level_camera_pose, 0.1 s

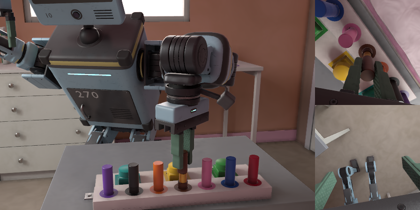R -473 44 911, 0 100 0, -97 0 25, 110. L 48 259 571, 0 100 0, -67 0 -75, 19. Base. Camera 346, 0 25 97, 100 1 0
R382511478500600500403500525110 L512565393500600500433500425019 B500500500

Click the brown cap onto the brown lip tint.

L512568393500600500433500425000
